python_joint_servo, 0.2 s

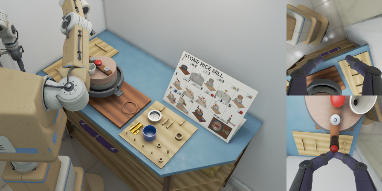R joints 105 -2 -132 31 -64 46 -9, 574 -177 293, 13 16 -98, -78 62 0, 0, tips 0 -9 144, 0 8 144. L joints 109 3 -111 85 -71 19 21, 405 90 254, 0 0 -100, 88 48 0, 50, tips 0 34 146, 0 -33 147. Torso joints 591. Base. Camera -565 -531 1229, 64 2 -77, 3 -100 0
right.servo_j([1.830, -0.036, -2.301, 0.536, -1.118, 0.809, -0.151])
right.gripper.move(0.000)
right.move_thumb(0.000, -0.009, 0.144)
right.move_index(0.000, 0.008, 0.144)
left.servo_j([1.895, 0.048, -1.932, 1.487, -1.248, 0.338, 0.369])
left.gripper.move(0.050)
left.move_thumb(0.000, 0.034, 0.146)
left.move_index(0.000, -0.033, 0.147)
torso.move(0.591)
base.move(0.000, 0.000, 0.000)

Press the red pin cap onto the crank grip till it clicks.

right.gripper.move(0.002)
right.move_thumb(0.000, -0.012, 0.146)
right.move_index(0.000, 0.012, 0.146)
base.move(0.000, 0.000, 0.001)
